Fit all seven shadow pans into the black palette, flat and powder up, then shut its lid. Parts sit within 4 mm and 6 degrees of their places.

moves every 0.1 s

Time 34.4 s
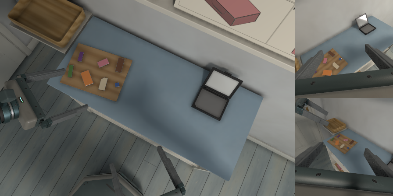C575 R492657248463545581593517533128e573688180 L444661299564561546557502418128e317632270

R500499498 L500499498
B504500500
B515500500
B529500500
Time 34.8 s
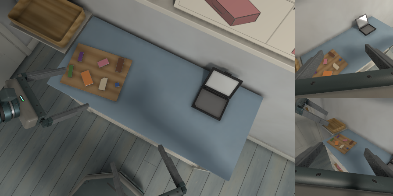C575 R494656250463544582593516533128e575688182 L445660300565561546557502418128e318632272

B541500500
B548500500
B549500501
B543500501
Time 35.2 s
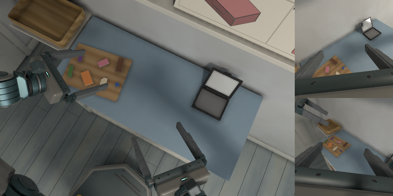C575 R506657265463545581593517533128e587688196 L458662316564562545557502418128e330632287

B532500500
B518500500
hold
hold
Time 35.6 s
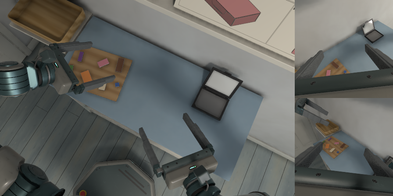C575 R511656271463545581593517533128e592687204 L463661322564561546557502418128e335633294

hold
hold
hold
hold
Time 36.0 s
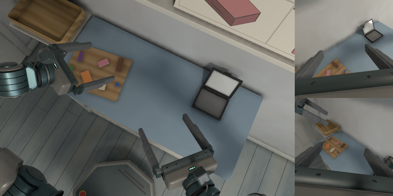C575 R511657272463545581593517533128e592688203 L463661322564562546557502418128e336632293

hold
hold
hold
hold
hold
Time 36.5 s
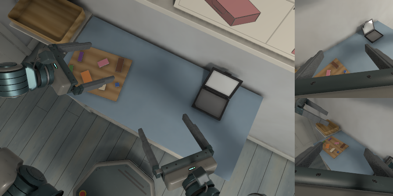C575 R511656271463545581593517533128e592688203 L463661322564561546557502418128e336632293

hold
L500498499
L501496501501499498500
L502493504501499496500
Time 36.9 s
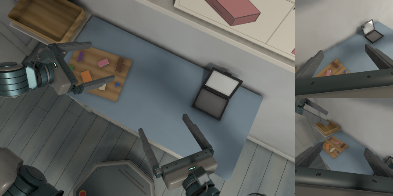C575 R511657271463545581593517533128e592688203 L463661322564561546557502418128e336632293

L503490508502498494500e498503499
L504487512503498493500e497502498
L505484515504497491500e496501497
L506480518504497488500e496504497
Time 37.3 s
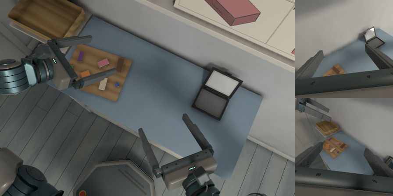C575 R511657271463545581593517533128e592688203 L464657327568553550559499419128e335634293

L506477520505497486500e495508498
L505474522505498485500e494511498
L505471523506498484500e493511498
L504469523507499482500e493513497
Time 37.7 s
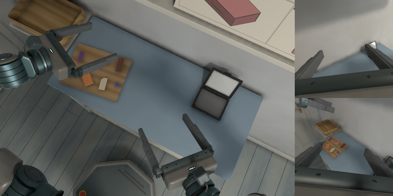C575 R511657271463545581593517533128e592688203 L466649334574540554561493421128e332637292

L504468522508499482500e494514499
L503468520508501482500e494516499
L502469518509502482500e493517499
L502471515509504482500e494517499
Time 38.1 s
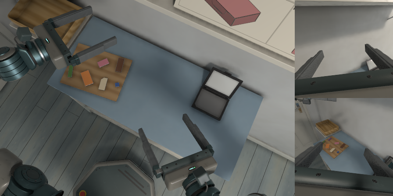C575 R511657271463545581593517533128e592688203 L467638342582516556558488419128e330641291

L502474510509506483500e495521501
L503478505509508485500e495522502
L504483500510510487500e496523503
L505490495510512489500e499523504
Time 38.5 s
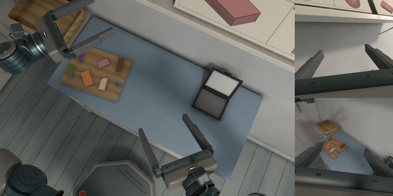C575 R511657271463545581593517533128e592688203 L468631345588496548547487413128e328647291

L507498490509514492500e499524505
L509507486509515495500e502524507
L511516482508517498500e504522508
L513527478507518502500
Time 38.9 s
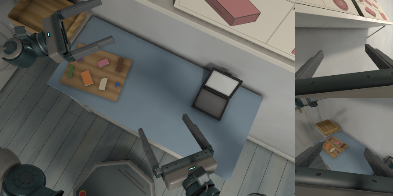C575 R511657271463545581593517533128e592688203 L472634341594486530530494405128e328655292

L514537476507519506500
L513547474506519510500e506518510
L512555474505518513500e507516510
L509564474504518516500e508515511
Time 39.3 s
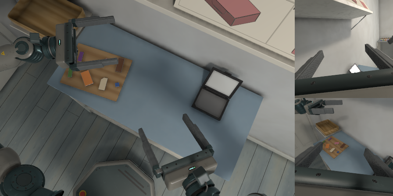C575 R511657271463545581593517533128e592688203 L476650333600496508509503400128e330661295

L507572476503517519500
L503577478503516522500
L498581482503514524500e510513511
Re500501500 L493583486503512526500e510509511
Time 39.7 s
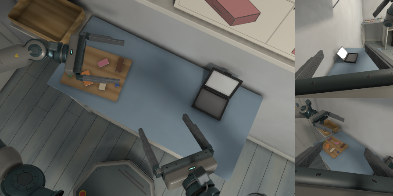C575 R511656272463545581593517533128e592688203 L477676326598520491489506401128e333665299

Re499501500 L488583490502510528500e511507511
L483583493502508529500e512507513
L477587498503507532500e513506513
Re500502500 L473583503503505532500e513504512
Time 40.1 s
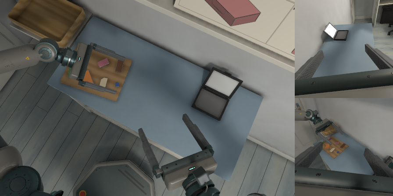C575 R511657271463545581593517533128e592688203 L472703325585549483478503402128e336667301

L471570507504503529500e512503512
L470561509504501527500e511502511
L469554511504500525500e510501510
L468547512504499523500e509500509
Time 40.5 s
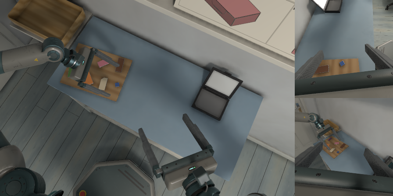C575 R511656271463545581593517533128e592688203 L462724328566573484477500403128e339668304

L469540513504499521500e509500509
L472533513504499518500e508500508
L475526512504498516500e508500507
L479521510503498513500e506498507
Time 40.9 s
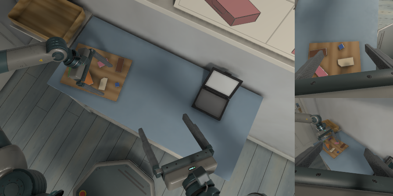C575 R511657272463545581593517533128e592688203 L453735333550586488478499402128e341668306

L482515508503498511500
L487510506502499508500
L492505503
hold
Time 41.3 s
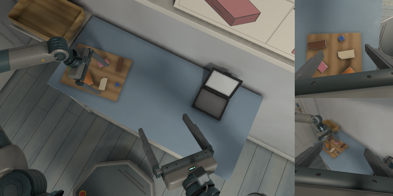C575 R511657271463545581593517533128e592688203 L448739335543590491479500402128e342667307

L499500499501500501500
hold
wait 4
L500498498
hold
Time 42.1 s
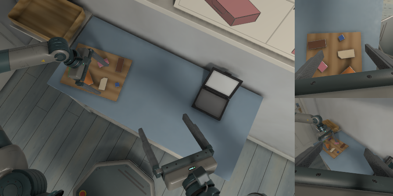C575 R511657271463545581593517533128e592688203 L448739335542590491479500402128e342667307

hold
L500498498
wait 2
L500500499500500500460
L500505498500500500460
L499513497500499500460
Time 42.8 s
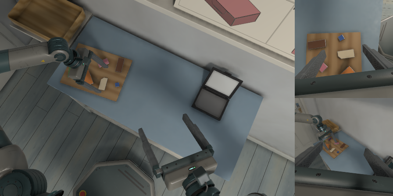C575 R511657271463545581593517533128e592688203 L448739335542590491479500402113e342667307

L499522496500499500479
L499527497
L500526498
L500521499
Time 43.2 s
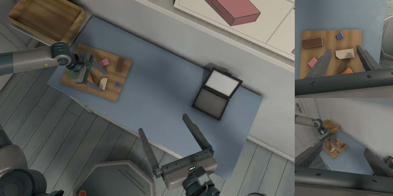C575 R511657271463545581593517533128e592688203 L448748334542590491480500402077e343669307

L500515498
L500511498
L500506499
L500503499
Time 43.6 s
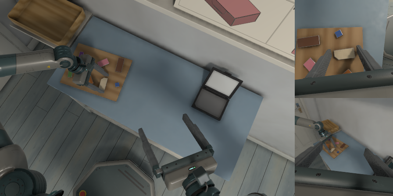C575 R511657271463545581593517533128e592688203 L448753334542590491480500402077e343670308

L500501499
hold
L500500499
L500499499500500500479
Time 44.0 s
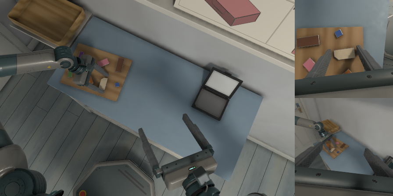C575 R511657271463545581593517533128e592688203 L448753334542590491480500402077e344670308

L500499499
hold
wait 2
L500496499
L500493499
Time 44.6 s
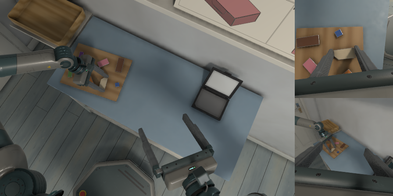C575 R511657271463545581593517533128e592688203 L448753334542590491480500402064e344670308

L501488499
L504484498500499500500
L517482495500496500500
L532483492500491500500
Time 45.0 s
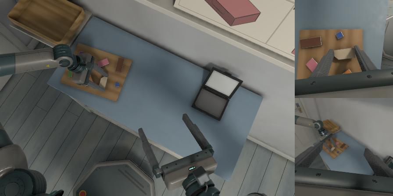C575 R511657271463545581593517533128e592688203 L449749334543590492482500402064e344669308

L548487489500486500500e531498523
L559490487500481500500
L565493486501478500500
L568495485501477500500
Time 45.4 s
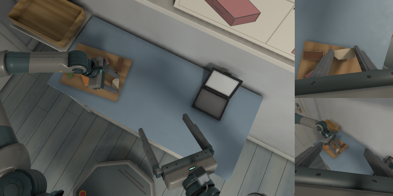C575 R511657272463545581593517533128e592688203 L464746331543590498498499400064e356669317

L568496485501477499500
L567497485500477499500
L567497485500477499500e575504526
L567498485500476499500
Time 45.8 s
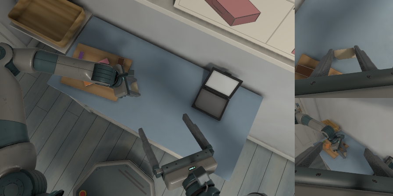C575 R511657272463545581593517533128e592688204 L487745327541590510524500403064e379671327

L567498485500476500500
L566498485500477500500
L566498485501477500500
L566498485501477499500e589506499
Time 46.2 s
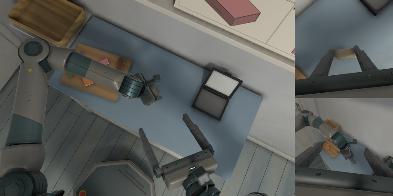C575 R511657272463545581593517533128e592688204 L512745322536591522552500415064e407673331

L566499485501477499500
L565499485501477499500
L565500485500477500500
L565500484500477500500
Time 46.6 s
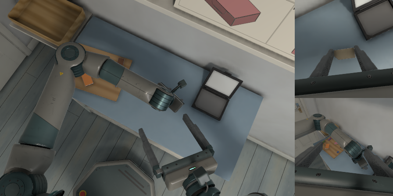C575 R511657271463545581593517533128e592688204 L535745317529590531573500432064e437675328

L565500485501478500500
L563501485501479499500e578504465
L557502486501486499500
L548503488
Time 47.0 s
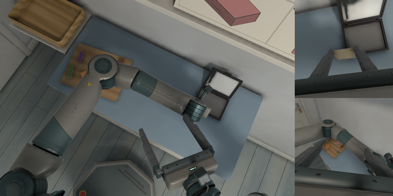C575 R511657271463545581593517533128e592688204 L557746312520591537588500452064e464677317

L534506492501498499500
L522508495
L510508498
L504506499
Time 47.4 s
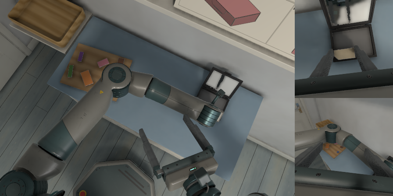C575 R511657271463545581593517533128e592688204 L566749310520590538589500454064e473679311

L500504500
hold
hold
hold
hold
